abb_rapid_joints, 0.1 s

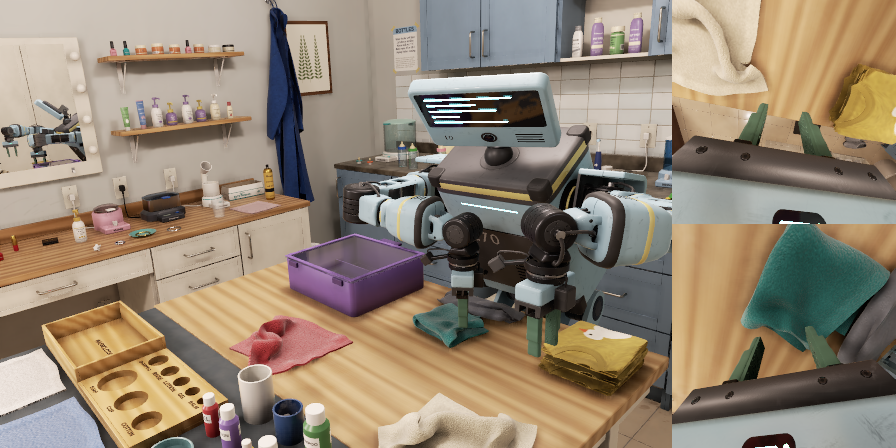R joints 124 1 -94 101 -87 85 -26, 381 77 59, -1 0 -100, -82 -58 1, 59. L joints 134 58 -94 97 98 -96 -52, 526 353 148, 1 0 -100, -100 1 -1, 44. Torso joints 362. Base. Camera 1304 771 619, -61 -75 -27, -76 64 -7
T_ROB_R: MoveAbsJ [123.7,1.3,-94.1,101.3,-87.0,85.5,-25.7], vmax, fine, tool0;
T_ROB_R: g_MoveTo 58.7;
T_ROB_L: MoveAbsJ [133.9,58.3,-94.3,96.7,97.6,-96.0,-51.8], vmax, fine, tool0;
T_ROB_L: g_MoveTo 44.5;
Set_torso [361.7];
Set_base [0.0,0.0,0.0];

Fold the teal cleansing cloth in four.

T_ROB_R: MoveAbsJ [123.7,0.9,-94.2,100.9,-86.9,85.6,-16.9], vmax, fine, tool0;
